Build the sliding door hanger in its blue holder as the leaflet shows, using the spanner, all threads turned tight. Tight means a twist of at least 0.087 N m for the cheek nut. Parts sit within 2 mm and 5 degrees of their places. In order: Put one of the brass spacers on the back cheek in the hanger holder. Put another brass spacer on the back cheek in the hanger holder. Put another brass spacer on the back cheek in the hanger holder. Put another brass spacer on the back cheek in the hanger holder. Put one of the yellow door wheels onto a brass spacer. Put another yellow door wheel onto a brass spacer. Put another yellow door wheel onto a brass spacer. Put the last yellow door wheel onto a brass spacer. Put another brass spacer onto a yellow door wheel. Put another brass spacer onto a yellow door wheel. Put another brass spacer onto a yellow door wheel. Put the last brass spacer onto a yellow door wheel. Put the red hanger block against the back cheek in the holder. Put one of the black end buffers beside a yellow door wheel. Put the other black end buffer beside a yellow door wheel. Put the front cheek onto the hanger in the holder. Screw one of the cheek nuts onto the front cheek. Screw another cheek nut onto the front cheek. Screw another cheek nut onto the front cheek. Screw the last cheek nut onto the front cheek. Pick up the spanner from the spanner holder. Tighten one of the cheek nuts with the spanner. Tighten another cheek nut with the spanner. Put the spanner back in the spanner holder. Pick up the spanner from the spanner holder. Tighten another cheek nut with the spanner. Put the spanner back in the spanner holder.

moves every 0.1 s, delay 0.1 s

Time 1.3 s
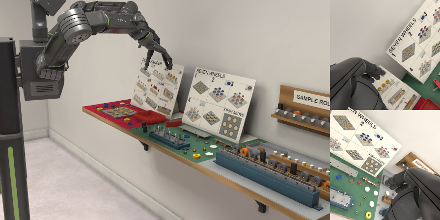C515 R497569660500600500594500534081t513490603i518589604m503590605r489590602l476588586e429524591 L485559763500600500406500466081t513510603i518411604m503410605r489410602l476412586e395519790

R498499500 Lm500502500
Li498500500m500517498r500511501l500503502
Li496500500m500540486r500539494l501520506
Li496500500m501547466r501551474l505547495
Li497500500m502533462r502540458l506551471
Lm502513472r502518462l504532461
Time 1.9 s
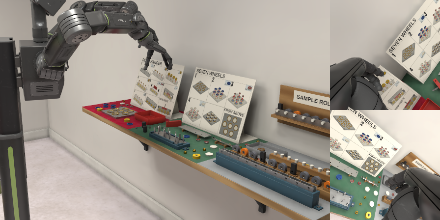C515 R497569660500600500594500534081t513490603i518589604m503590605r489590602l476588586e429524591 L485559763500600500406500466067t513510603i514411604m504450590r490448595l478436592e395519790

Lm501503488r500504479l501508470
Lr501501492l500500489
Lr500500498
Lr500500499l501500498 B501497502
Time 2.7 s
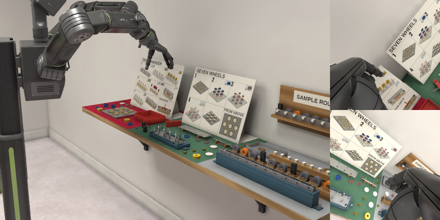C515 R499569659500600500593500536081t513490603i518589604m503590605r489590602l476588586e433524589 L486559762500600500407500464061t513511603i513411604m505464563r492466556l483468551e396519787

B517452523
B519446526
B521441528
B522437530
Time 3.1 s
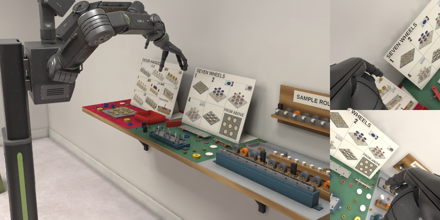C515 R514569652500600500591500541081t513490603i518589604m503590605r489590602l476588586e451524579 L494559754500600500409500459061t513511603i513411604m505464563r492466555l482467550e403519774

B523435532
B523434532
B523436531
B522439529
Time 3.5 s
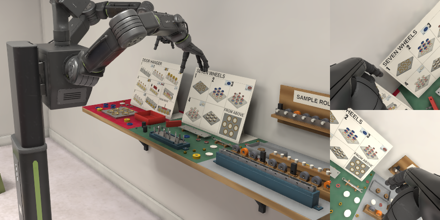C515 R535569645500600500587500549081t513490603i518589604m503590605r489590602l476588586e479524566 L506559744500600500413500451061t513511603i513411604m505464563r492466555l482467550e413519756

B520444527
B517449524
B515457521
L496499501 B512466517
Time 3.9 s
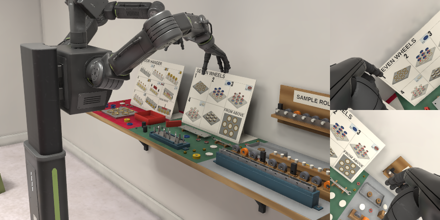C515 R554569640499600500583500556081t513490603i518589604m503590605r489590602l476588586e504524557 L518559737500600500417500444061t513511603i513411604m505464563r492466555l482467550e423519742

B509475512
B505485507
hold
hold
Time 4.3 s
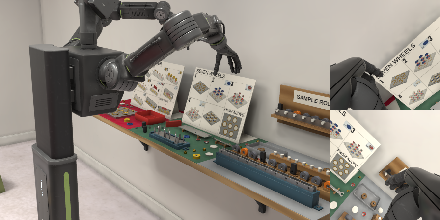C515 R564569638499600500581500559081t513490603i518589604m503590605r489590602l476588586e516524554 L523559734500600500419500441061t513511603i513411604m505464563r492466555l482467550e428519735

hold
hold
hold
hold
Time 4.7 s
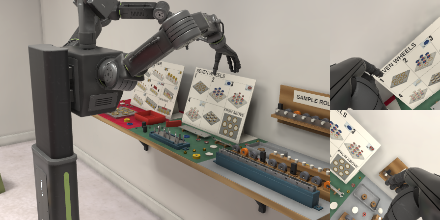C515 R562569638500600500581500559081t513490603i518589604m503590605r489590602l476588586e516524554 L522559734500600500419500441061t513511603i513411604m505464563r492466555l482467550e429519735

hold
hold
hold
hold
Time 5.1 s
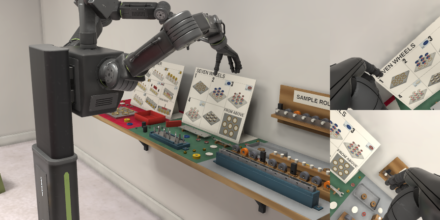C515 R563569638500600500581500559081t513490603i518589604m503590605r489590602l476588586e516524553 L523559734500600500419500441061t513511603i513411604m505464563r492466555l482467550e429519735

hold
L501508491500506500500t500498500i500501500
L503517482500513500500t500493501i500507501
L505527472500520500500t500490499i500511496
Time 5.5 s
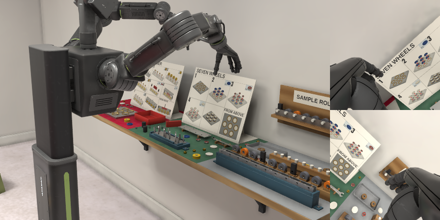C515 R563569638500600500581500559081t513490603i518589604m503590605r489590602l476588586e516524554 L523560733500600500418500443058t513509604i513412604m505464563r492466555l482467550e429519735

L506534465500525500500t500488494i500515489
L508541458500530500500t500487487i500512487
L509546453499534499500t500490488i500510491e514521509
L510550449499537499500t500490492
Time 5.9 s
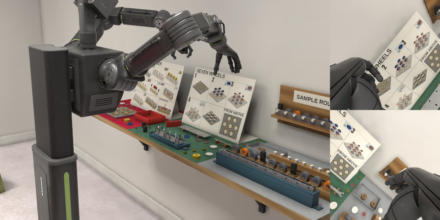C515 R563569638500600500581500559081t513490603i518589604m503590605r489590602l476588586e516524554 L525570722499600501406500466033t513493596i513431593m505464563r492466555l482467550e431523737

L510552447499538499500t500492497
L510553445499539500500t500496499i500504500
L511553444499539500500i500503499
L511553445499540500500t501491498i502511497m500500498r500499498l500500498
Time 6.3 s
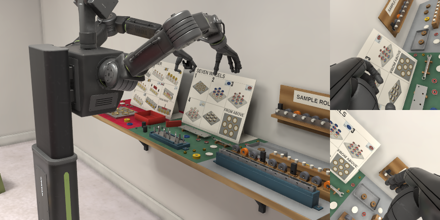C515 R563569638500600500581500559081t513490603i518589604m503590605r489590602l476588586e516524554 L529586706499600501400499505022t513485590i513436591m505464563r492466555l482467550e437531739

L511553445499540499500t500499500i500501500m500499500r500499500l500501500e536541496
L511554445499540499500t500493499i501508498m500500499r500500499l500500499
L511554445499539499500t500504501i499495502m500500501r500500501l500500501
L511554445499539499500
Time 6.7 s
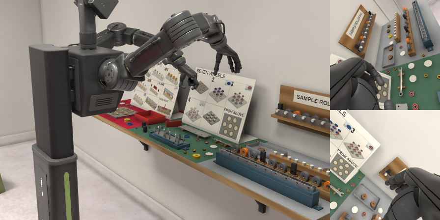C515 R563569638500600500581500559081t513490603i518589604m503590605r489590602l476588586e516524554 L532602690499600501411499545014t513480590i514443590m505463562r492466555l482467549e447543739

L511553445499539499500r500500501
L511554445499540499500
L511554446499539499500
L509557451499535499500e533556461
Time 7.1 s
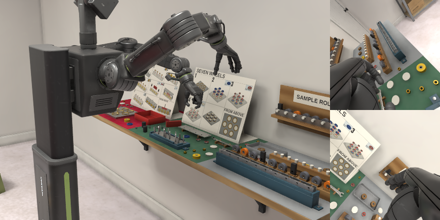C515 R563569638500600500581500559081t513490603i518589604m503590605r489590602l476588586e516524553 L536618673499600501436499577021t514484591i513437592m505464563r492466555l482467550e459559733

L507561458499529499500e527553460
L504566471499520499500e520549464
L501569483
L500565493
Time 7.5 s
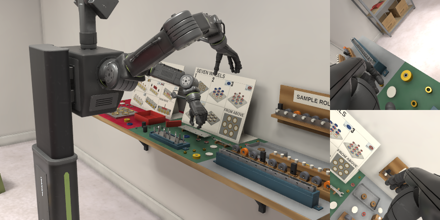C515 R563569638500600500581500559081t513490603i518589604m503590605r489590602l476588586e516524554 L538637661499600500462500593021t514484591i513437592m505464563r492466555l482467550e469576721

L499557498
L498546500e497536485
L498534500e496531488
L498521500e496521492
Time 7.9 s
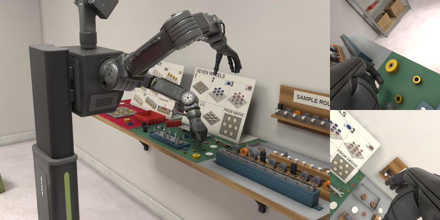C515 R563569638500600500581500559081t513490603i518589604m503590605r489590602l476588586e516524554 L539655660500600499464500593021t514484591i513437592m505464563r492466555l482467550e469588715

Le499513494
hold
hold
hold
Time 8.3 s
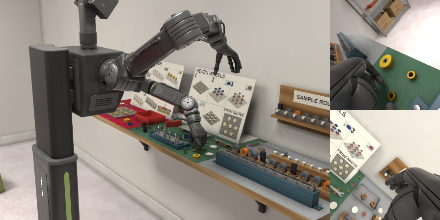C515 R563569638500600500581500559081t513490603i518589604m503590605r489590602l476588586e516524554 L538659660500600499464500593021t514484591i513437592m505464563r492466555l482467550e468594713

hold
hold
hold
L498499501
L497498501
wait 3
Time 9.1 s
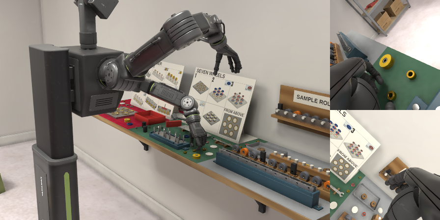C515 R563569638500600500581500559081t513490603i518589604m503590605r489590602l476588586e516524554 L538658660500600500464500593021t514484591i513437592m505464563r492466555l482467550e468594713

hold
L499505499t501495500i501505500
L499509499
L499511499i501505500e499512492
L499509500501500500500t500498500i500505500e498512493
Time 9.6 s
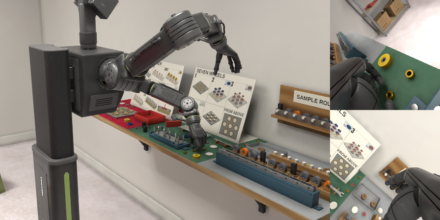C515 R563569638500600500581500559081t513490603i518589604m503590605r489590602l476588586e516524554 L538660660500600500464500593015t514480591i514442592m505464563r492466555l482467550e468594713

Lt500498500i500505500
Lt500498500i501505500
L498501500t500497500i501505500
Lt500497500i500505500
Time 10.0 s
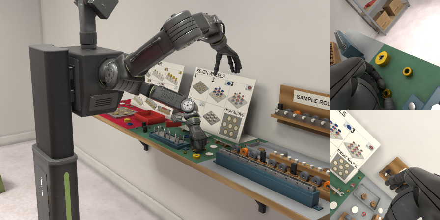C515 R563569638500600500581500559081t513490603i518589604m503590605r489590602l476588586e516524554 L538662660500600500464500593010t514478591i515447592m505464563r492466555l482467550e467597711

Lt500496500i500505500
Li500505501
Lt500500499i500501500
Lt500498498i500502498m500500498r500500499l500500499
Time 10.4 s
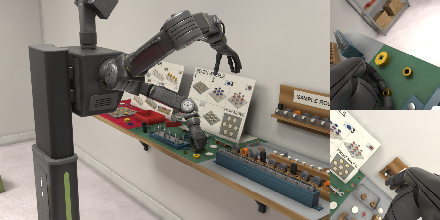C515 R563569638500600500581500559081t513490603i518589604m503590605r489590602l476588586e516524554 L538662660500600500464500593005t514475591i515452592m505464563r492466555l482467550e467597711

Lm500500497r500500497l501500498
Lt501496499i501503499
L499499501m500500497l501500498
L499495501m500500497r500500498l500500498
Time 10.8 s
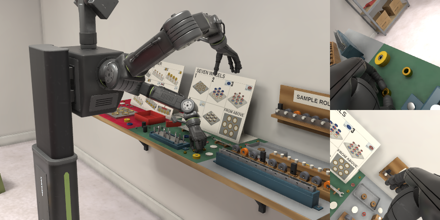C515 R563569638500600500581500559081t513490603i518589604m503590605r489590602l476588586e516524554 L538662660500600500464500593004t515474590i516451591m506463560r492466553l482467548e467597711

L498490501r500500498
L497482501500501499500
L495474503500502499500m500500498r500499498l500499499
L489467508500505500500
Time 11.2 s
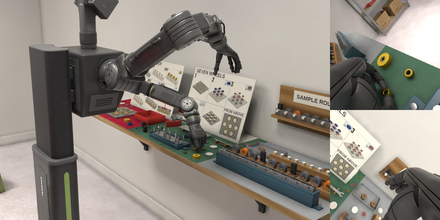C515 R563569638500600500581500559081t513490603i518589604m503590605r489590602l476588586e516524554 L538659660500600501465500593004t515474590i516452592m506463557r492466551l482467546e467596712

L482462515500509500500
L472460524500513501500
L464460531499517500500e479481538
L455469538499521501500e473485539
